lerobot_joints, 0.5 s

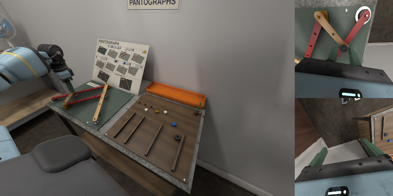R joints 154 48 -88 120 -59 101 -104, 384 -198 228, 0 0 -100, 0 100 0, 110. L joints 83 89 -44 69 -93 96 151, 391 716 55, 0 -1 -100, 16 99 -1, 32. Torso joints 329. Base. Head 34 39. Camera 210 48 414, 64 44 -63, 56 -83 0
{"right_j1.pos": 153.7, "right_j2.pos": 48.3, "right_j3.pos": -87.8, "right_j4.pos": 120.4, "right_j5.pos": -58.6, "right_j6.pos": 100.9, "right_j7.pos": -104.4, "right_grip.pos": 100, "left_j1.pos": 83.3, "left_j2.pos": 88.6, "left_j3.pos": -44.3, "left_j4.pos": 69.0, "left_j5.pos": -92.7, "left_j6.pos": 95.7, "left_j7.pos": 150.6, "left_grip.pos": 29, "t1.pos": 328.6, "forward.pos": 0.0, "left.pos": 0.0, "turn_left.pos": 0.0, "pan.pos": 34.4, "tilt.pos": 39.0}

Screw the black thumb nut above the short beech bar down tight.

{"right_j1.pos": 153.7, "right_j2.pos": 48.3, "right_j3.pos": -87.8, "right_j4.pos": 120.4, "right_j5.pos": -58.6, "right_j6.pos": 100.9, "right_j7.pos": -104.4, "right_grip.pos": 100, "left_j1.pos": 83.1, "left_j2.pos": 88.7, "left_j3.pos": -44.3, "left_j4.pos": 69.1, "left_j5.pos": -92.6, "left_j6.pos": 95.6, "left_j7.pos": 152.0, "left_grip.pos": 0, "t1.pos": 328.6, "forward.pos": 0.1, "left.pos": -0.2, "turn_left.pos": 0.0, "pan.pos": 34.4, "tilt.pos": 39.0}
